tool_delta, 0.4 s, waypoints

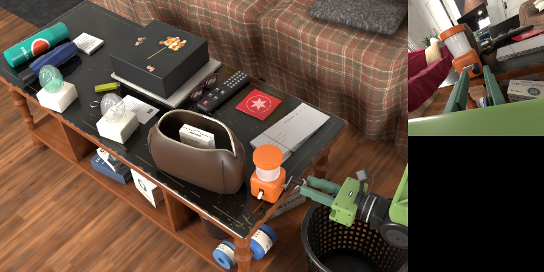R 146 1030 779, -86 0 51, 50 17 85, 30. Camera 1074, -7 73 68, 100 9 0

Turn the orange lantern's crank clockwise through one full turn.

R500499533500500500500
